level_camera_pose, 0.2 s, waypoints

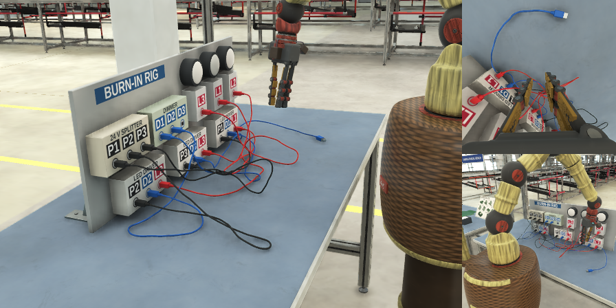R 131 404 1575, -16 98 -12, 64 1 -77, 30. Camera 558, -1 35 94, 100 4 0
R533601644484598488564501423030

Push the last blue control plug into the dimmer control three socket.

R545606647489598484584501446030
